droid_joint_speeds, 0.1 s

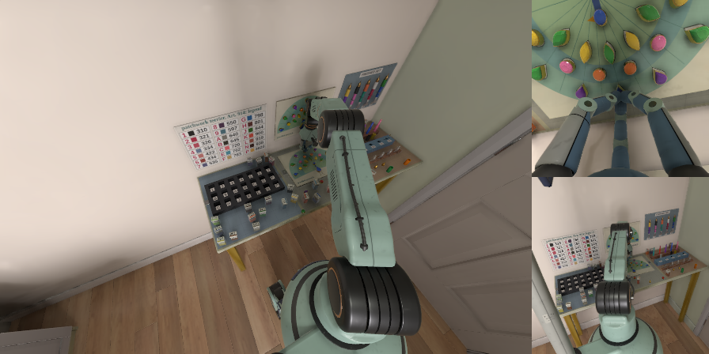R joints 27 65 48 4 60 -75, 590 -312 833, 1 0 -100, 69 72 1, 0, tips 0 -6 147, 6 4 148, -6 4 147. Torso joints 291. Base. Camera 36 181 1533, 54 -25 -81, -42 -91 0

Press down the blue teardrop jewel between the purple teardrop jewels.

[0.00, -0.04, 0.04, 0.00, 0.00, 0.00, 1.00, 0.000, 0.020, -0.017, -0.017, -0.009, -0.014, 0.014, -0.009, -0.014, -0.001, 0.000, 0.000, 0.00]
